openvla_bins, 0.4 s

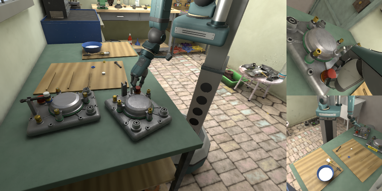R -26 -39 702, -12 77 63, -62 44 -65, 13, tips 16 29 124, 16 67 125, 7 45 62. Base. Camera 1251, 6 -81 -59

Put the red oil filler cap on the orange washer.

127 129 129 128 128 128 48 127 112 131 126 144 131 128 128 128 128 128 128
